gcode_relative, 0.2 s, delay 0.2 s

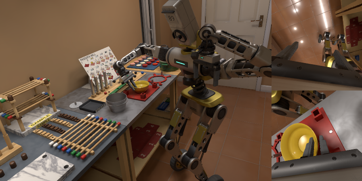R 252 -353 64, -31 47 -83, 95 24 -21, 18. L 240 299 326, 0 0 -100, -8 -100 0, 110. Base. Camera 931 892 709, -44 -79 -43, -85 52 -10

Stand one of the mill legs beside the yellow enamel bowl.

T1 G91 G1 X3.1 Y-3.4 Z28.9 A-1.9 B0.7 C-2.6 S21.8
